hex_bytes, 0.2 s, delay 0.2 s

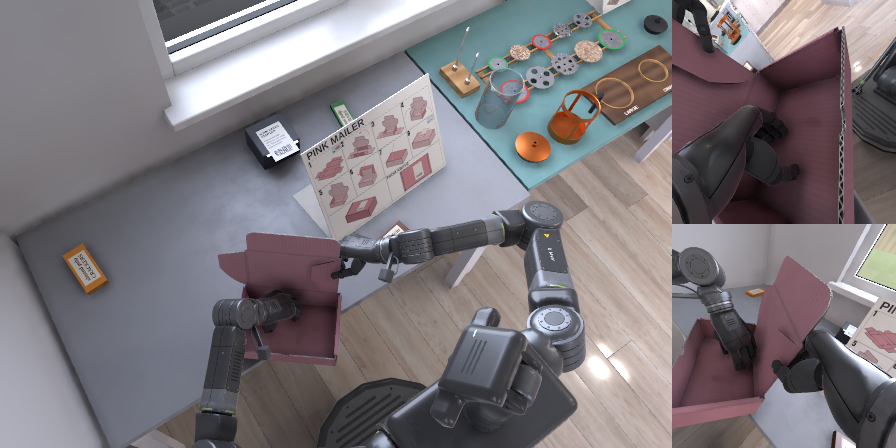R 65 1274 504, -35 90 -26, -82 -16 55, 0, tips 30 52 117, 18 59 126, 5 45 121, -12 47 119, -28 52 109. L -71 1405 421, -2 100 1, -86 -1 -52, 51, tips 15 -14 124, 21 -80 126, 3 -80 125, -13 -80 121, -27 -82 109. Base. Camera 1428, 4 89 45, 100 -5 0

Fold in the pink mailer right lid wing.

7C98BA8067E599981EFFF8008008008008008008008008008008008008008008007FC7FC803800800800789800800800800800800800800800800800800800800800800800800
